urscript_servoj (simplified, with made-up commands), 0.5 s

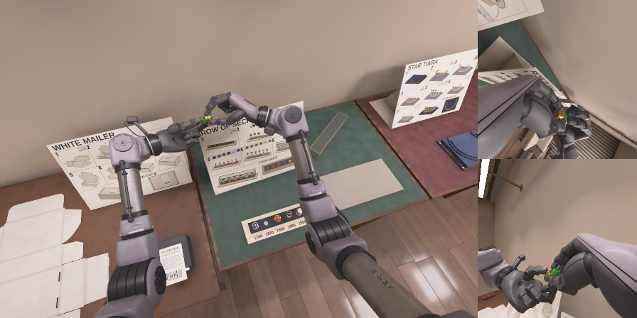R joints 33 5 83 84 -60 -22, 656 -68 383, 10 91 -40, 73 20 65, 11, tips 15 34 124, 22 60 125, 5 60 124, -12 43 55, -28 40 51. L joints 40 -7 69 68 -77 88, 660 -36 371, -1 -92 39, -44 35 82, 14, tips 14 -31 124, 22 -60 125, 5 -60 125, -12 -41 59, -27 -39 54. Torso joints 581. Base. Head -17 60. Camera 223 -20 877, 47 -15 -87, -30 -96 0
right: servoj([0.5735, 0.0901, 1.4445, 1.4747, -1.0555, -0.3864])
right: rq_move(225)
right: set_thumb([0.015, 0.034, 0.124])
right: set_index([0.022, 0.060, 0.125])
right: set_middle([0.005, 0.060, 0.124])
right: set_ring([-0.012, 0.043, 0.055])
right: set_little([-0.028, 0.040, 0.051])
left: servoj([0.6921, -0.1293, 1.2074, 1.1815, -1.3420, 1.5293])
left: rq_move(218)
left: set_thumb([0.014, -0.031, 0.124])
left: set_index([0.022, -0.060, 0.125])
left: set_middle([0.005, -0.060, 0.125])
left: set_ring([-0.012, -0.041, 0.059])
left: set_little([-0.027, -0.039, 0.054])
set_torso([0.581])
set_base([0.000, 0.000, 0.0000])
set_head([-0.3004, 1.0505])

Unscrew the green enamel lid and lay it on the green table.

right: servoj([0.5732, 0.0862, 1.4426, 1.4728, -1.0552, -0.3885])
right: rq_move(255)
right: set_thumb([0.017, 0.048, 0.120])
right: set_index([0.022, 0.052, 0.122])
right: set_middle([0.005, 0.055, 0.122])
right: set_ring([-0.012, 0.042, 0.056])
right: set_little([-0.027, 0.040, 0.051])
left: servoj([0.6926, -0.1330, 1.2087, 1.1794, -1.3418, 1.5312])
left: rq_move(255)
left: set_thumb([0.014, -0.035, 0.123])
left: set_index([0.021, -0.060, 0.125])
left: set_middle([0.005, -0.058, 0.124])
left: set_ring([-0.012, -0.042, 0.059])
left: set_little([-0.028, -0.039, 0.054])
